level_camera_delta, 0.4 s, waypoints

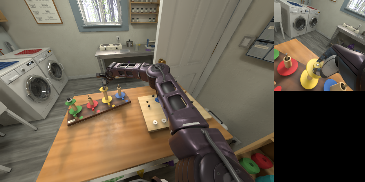R -238 391 518, -31 94 -17, -47 0 88, 8, tips 12 24 104, 13 52 106, 6 38 53, -8 36 47, -18 35 43. Base. Head -32 39. Camera 550, 0 64 77, 100 0 0

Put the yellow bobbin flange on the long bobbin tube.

R500507499500500500492t502504499i501494498m500499502r500499501l501500501 B500500500 E500500
